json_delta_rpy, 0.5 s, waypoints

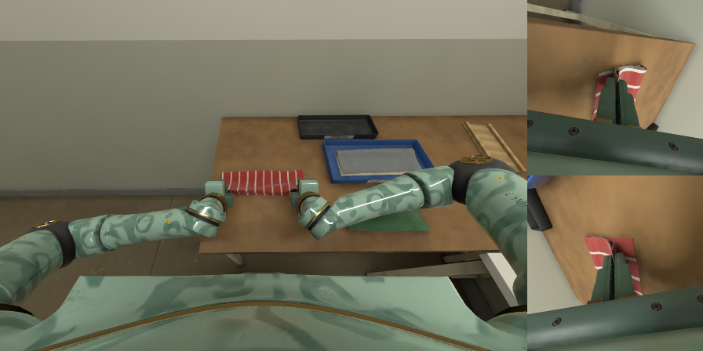R 413 -121 26, 71 0 -70, -70 -2 -71, 2. L 409 132 26, 71 1 -71, 71 0 71, 2. Base. Head 0 58. Camera 140 0 546, 53 0 -85, 0 -100 0

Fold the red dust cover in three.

{"right": {"position": {"x": -2.3, "y": 0.2, "z": -3.4}, "rotation": {"roll": 0.0, "pitch": -0.8, "yaw": 0.0}, "grip": 0.00}, "left": {"position": {"x": -2.0, "y": 0.0, "z": -2.9}, "rotation": {"roll": 0.0, "pitch": -0.5, "yaw": 0.0}}, "head": {"pan": 0.1, "tilt": 0.0}}
